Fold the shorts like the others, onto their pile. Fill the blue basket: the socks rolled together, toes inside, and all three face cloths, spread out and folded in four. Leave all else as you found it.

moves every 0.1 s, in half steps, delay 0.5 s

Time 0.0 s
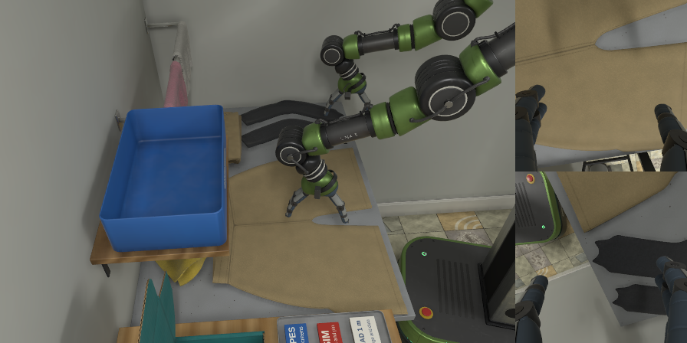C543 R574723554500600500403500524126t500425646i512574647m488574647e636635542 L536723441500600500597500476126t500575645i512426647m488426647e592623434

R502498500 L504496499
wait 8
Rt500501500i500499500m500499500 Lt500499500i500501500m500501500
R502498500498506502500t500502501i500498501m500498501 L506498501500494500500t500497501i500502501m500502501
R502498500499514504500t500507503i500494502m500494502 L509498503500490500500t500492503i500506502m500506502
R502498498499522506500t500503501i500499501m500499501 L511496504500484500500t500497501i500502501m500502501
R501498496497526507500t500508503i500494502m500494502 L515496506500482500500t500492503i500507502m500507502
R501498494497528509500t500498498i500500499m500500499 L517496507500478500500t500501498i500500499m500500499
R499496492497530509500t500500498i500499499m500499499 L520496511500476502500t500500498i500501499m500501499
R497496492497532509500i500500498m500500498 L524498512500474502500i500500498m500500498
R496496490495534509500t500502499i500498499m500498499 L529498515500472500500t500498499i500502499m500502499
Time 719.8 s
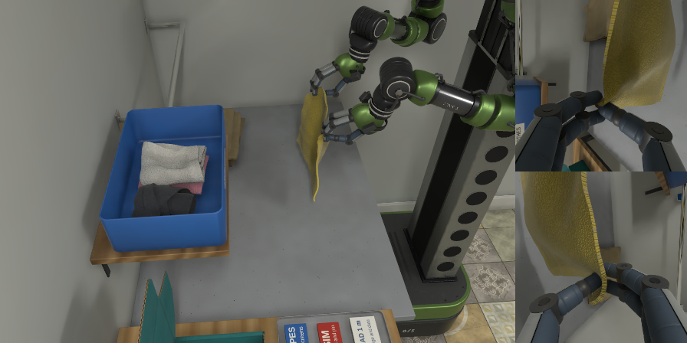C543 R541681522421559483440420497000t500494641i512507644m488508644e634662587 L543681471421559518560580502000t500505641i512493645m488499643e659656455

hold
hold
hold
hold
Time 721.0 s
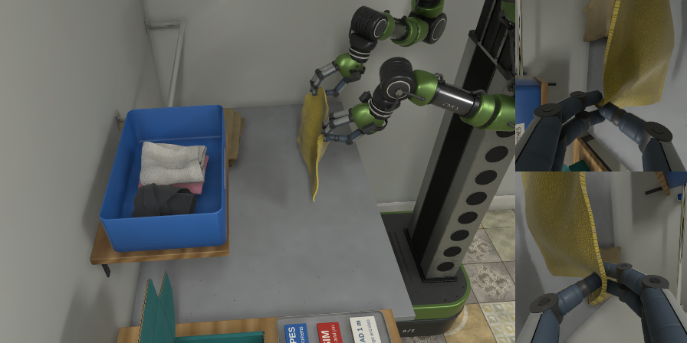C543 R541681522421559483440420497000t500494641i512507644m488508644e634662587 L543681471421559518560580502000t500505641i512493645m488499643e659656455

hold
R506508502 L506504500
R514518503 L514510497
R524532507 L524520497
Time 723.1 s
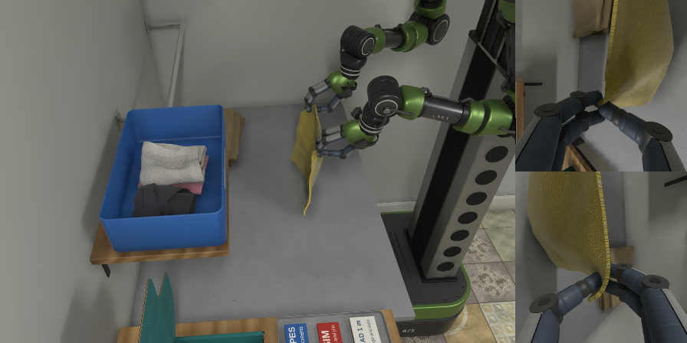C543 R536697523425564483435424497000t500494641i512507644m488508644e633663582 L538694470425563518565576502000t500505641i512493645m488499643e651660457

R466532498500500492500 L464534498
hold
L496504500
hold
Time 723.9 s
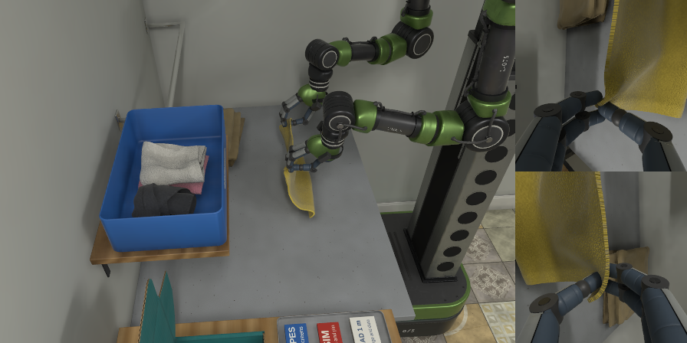C543 R519708522433572483427432497000t500494641i512507644m488508644e620665571 L521706469433572518573568502000t500505641i512493645m488499643e631665458

hold
hold
hold
hold
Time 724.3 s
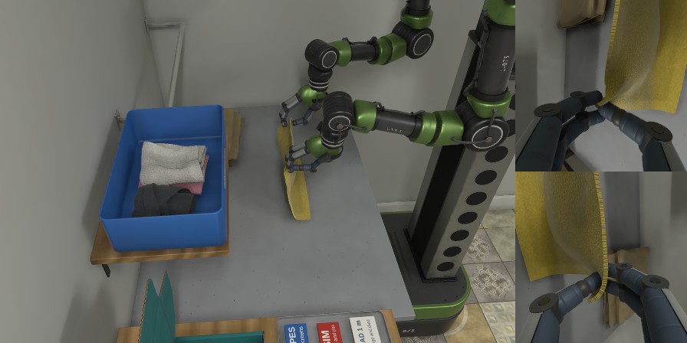C543 R519708523433572483427432497000t500494641i512507644m488508644e620666571 L521705469432571518573568502000t500505641i512493645m488499643e631665458

hold
hold
hold
hold
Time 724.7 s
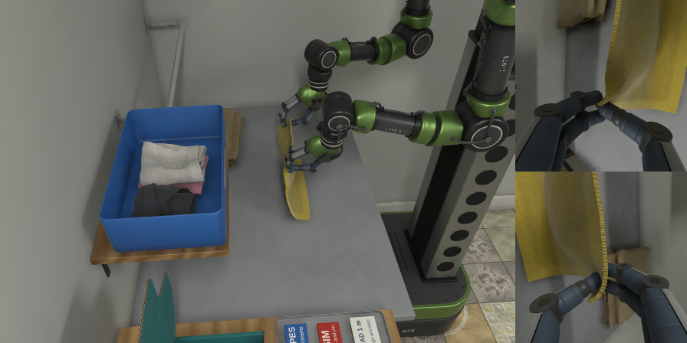C543 R519708523433572483427432497000t500494641i512507644m488508644e620665571 L521705469432571518573568502000t500505641i512493645m488499643e631665458

hold
hold
hold
hold
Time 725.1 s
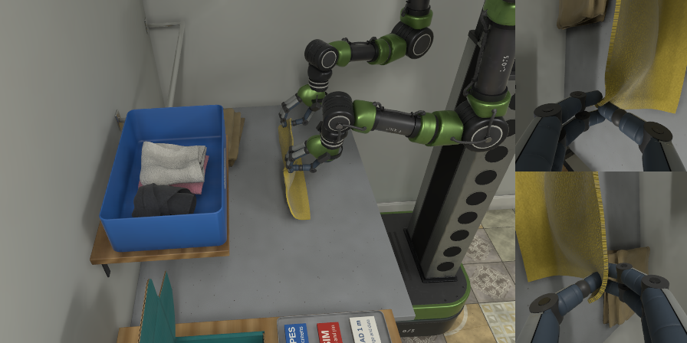C543 R519708523433572483427432497000t500494641i512507644m488508644e620666571 L520706469432571518573568502000t500505641i512493645m488499643e631665458

R490510501 L490510499
R476522501500500498500 L476522497500498498500
R456540501 L454542495
R440554500500500496500 L437558492500500496500
R428564500500500496500 L425566491502500496500
R426566501500500494500 L423570491502500494500
R430562500502500494500 L427566492500500494500
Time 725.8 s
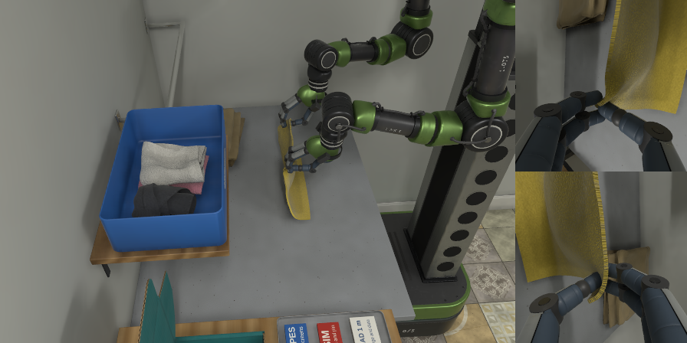C543 R518710523433573483427432497000t500494641i512507644m488508644e619666571 L519707469432572518573568502000t500505641i512493645m488499643e629665458

R436556500502500494500 L433562492500500492500
R438552500502500492500 L435556492500500492500
R440550502500500492500 L437554492500500492500
R442548502500500492500 L440552494500500492500
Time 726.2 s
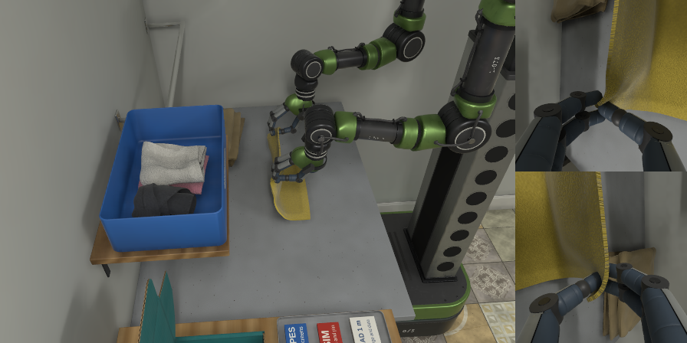C543 R507719522435574483425434497000t500494641i512507644m488508644e609666566 L508717467434573518575566503000t500505641i512493645m488499643e618666458

R446546501500500492500 L441552494500500492500
R448546501 L444552495
R450544499500500494500 L446552495500500496500
R456538501 L452546495500500496500
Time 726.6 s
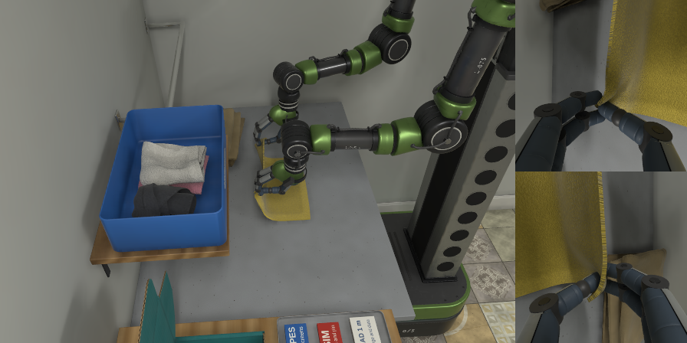C543 R497729522438577483422437496000t500494641i512507644m488508644e597664562 L497727466437576518577563503000t500505641i512493645m488499643e604665458

R464530500 L462538496
L476524497
R490508501
hold
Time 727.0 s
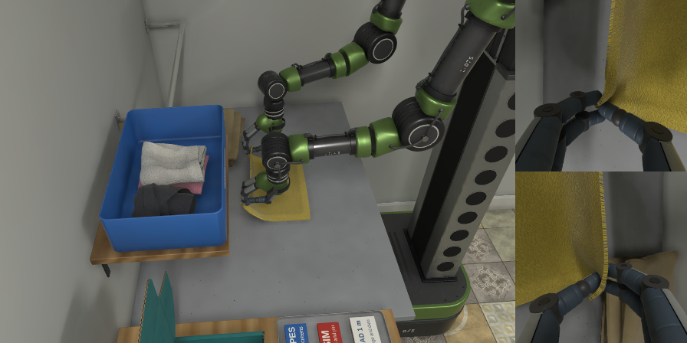C543 R488737522441579483420440496000t500494641i512507644m488508644e586661559 L487736465440578518580560503000t500505641i512493645m488499643e591662457

R502498502
hold
hold
R512494499 L514494501
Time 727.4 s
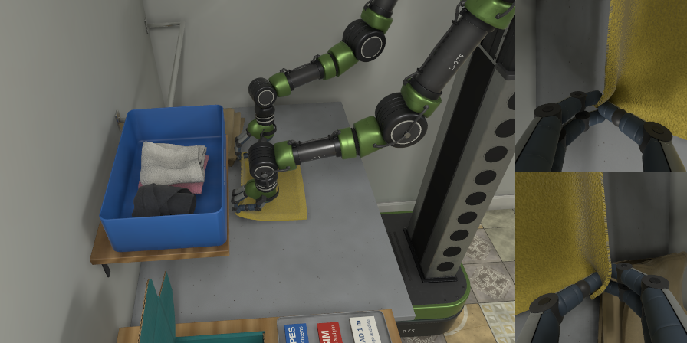C543 R483741522442580483419441496000t500494641i512507644m488508644e579658557 L482741465441579518581559503000t500505641i512493645m488499643e583659457

R522490499500500502500 L528488500500500504500
R538484496500500504500 L548482501
R548482495500500506500 L560480502500500506500
R552484497500500506500 L566482502500500506500
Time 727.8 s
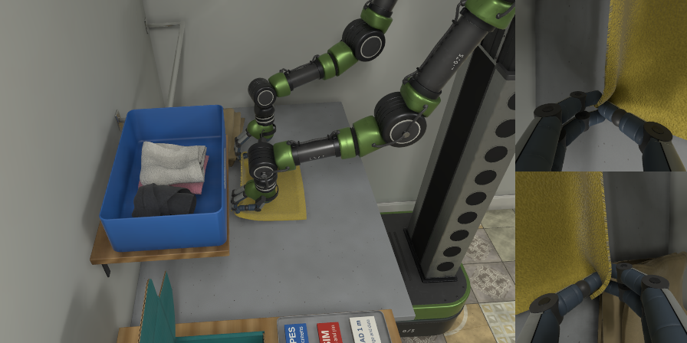C543 R483741522442580483419441496000t500494641i512507644m488508644e579658557 L482741465441579518581559503000t500505641i512493645m488499643e582658457

R550488499500500506500 L566488502500500506500
R548492499500500506500 L562492502500500506500
R546496501 L560496500
R548498501498500504500 L560498500500500504500
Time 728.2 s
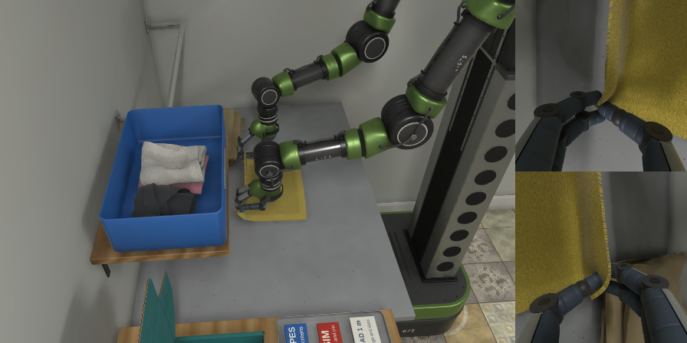C543 R487739522441579483420440496000t500494641i512507644m488508644e585660558 L487739465440578518580561503000t500505641i512493645m488499643e590661457

R548498501498500504500 L560498500500500504500
R552500503498500506500 L560500502500500506500
R552502503500500508500 L558502502500500508500
R554508505500500508500 L556508503498500508500
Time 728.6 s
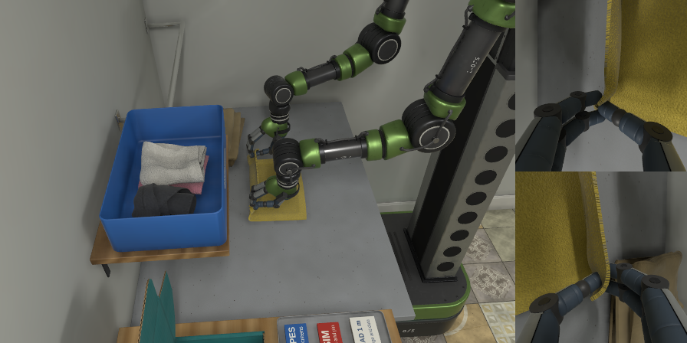C543 R495738521439577484422437496000t500494641i512507644m488508644e594663560 L498738465438576518578563503000t500505641i512493645m488499643e603664458

R554512503500500508500 L556512503498500508500
R554516503498500508500 L552514503498500508500
R552516503499500510500 L552516503501500510500
R552518503499500510500 L552520503501500510500
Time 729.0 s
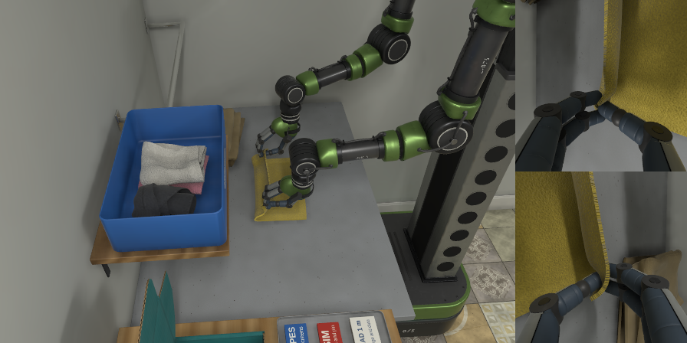C543 R503738522436575483424435497000t500494641i512507644m488508644e602665563 L507738465436574518576565503000t500505641i512493645m488499643e614666458

R552520503499500510500 L552522501501500510500
R552524503500500508500 L550522501499500510500
R550524503500498508500 L548524501498500508500
R540520504498500508500 L542522501498500508500
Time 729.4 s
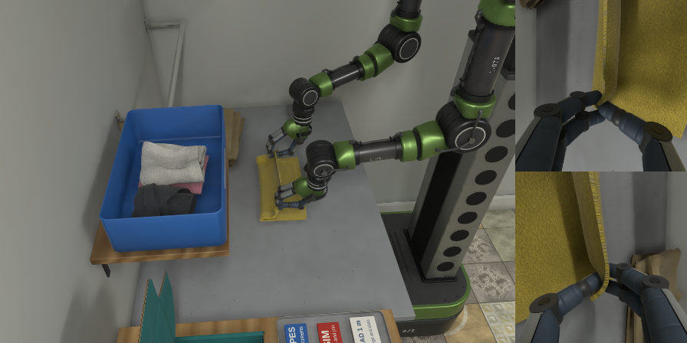C543 R511740522433572483427432497000t500494641i512507644m488508644e611666567 L515740466432571518573568502000t500505641i512493645m488499643e624666458

R530516502498500508500 L532516502500500508500
R520510503 L520510501
hold
hold
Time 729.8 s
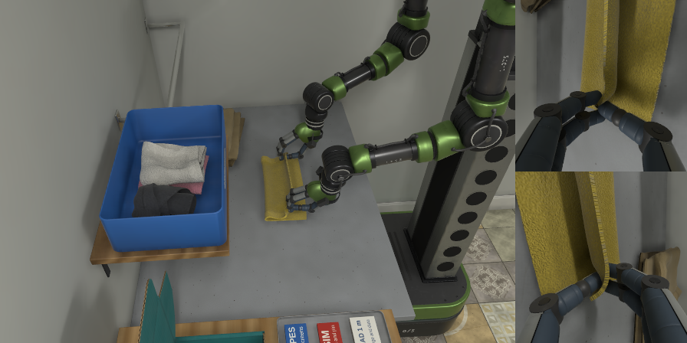C543 R519744522429569483431428497000t500494641i512507644m488508644e618666571 L523744466429568518569572502000t500505641i512493645m488499643e632665459

R502500500 Lm500508496
hold
hold
R506498502 L502498500t500485492i500516492
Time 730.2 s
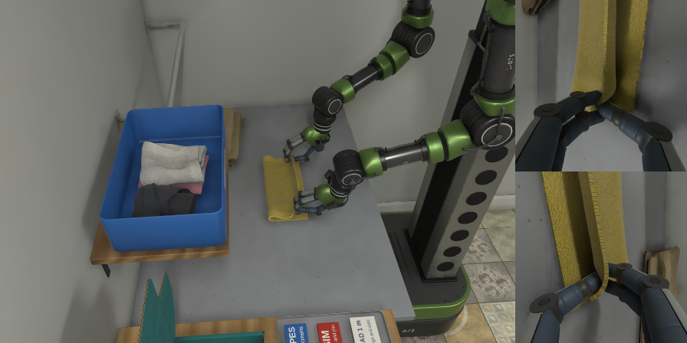C543 R523746523427566483433426497000t500494641i512507644m488508644e621665573 L527746466426565518567574503000t500505641i512493645m488499643e636664459

R512498501 L502498498
R516498503 L504498498
R516498503t500513493i500488495m500488495 L504498498t500487494i500515494m500507497
R512498501t500511495i500490496m500490496 L504496498t500492497i500510496m500503499
Rt500510495i500491496m500491496 Lt500494498i500509497m500501500
R504496500t500506498i500494498m500494498 L502496500t500497499i500506497m500499500
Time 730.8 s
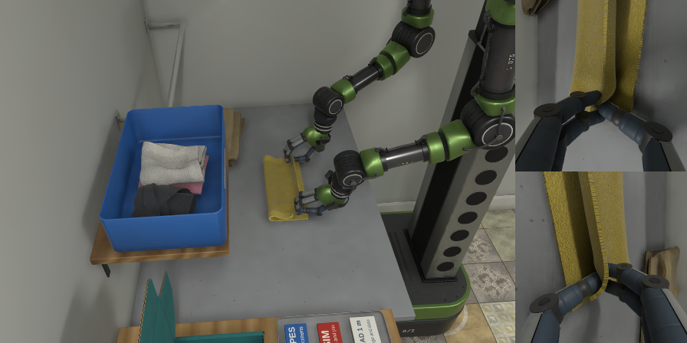C543 R523746522427566483433426497000t500494641i512507644m488508644e622665573 L527746466426565518567575503000t500505641i512493645m488499643e636664459

R502494502t500497502i500502501m500501501 L502496500t500504502i500499500m500492502
R502494502t500491504i500507502m500506502 L502494500t500510503i500494500m500488502
R502494502t500488503i500509501m500508502 L502494500t500510503m500489502
R502494500t500489502i500510501m500509501 L502494500t500512502i500492500m500487502
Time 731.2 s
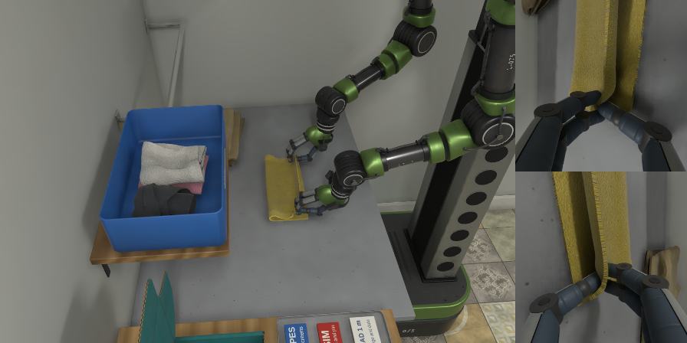C543 R525746523427566483433426497000t500494642i512507645m488508644e623665574 L527746466426565518567575503000t500505642i512492646m488499643e637664459

R502494500t500495501i500505501m500505501 L502494500t500506501i500493501m500490502
R506494500500500496500t500497500i500504500m500504500 L506494500500500496500t500504500i500492500m500490501
R510496501501500490500t500497500i500503500m500503500 L510494501499500490500t500503500i500493500m500491501
R518496501501500486500 L518496501501500484500
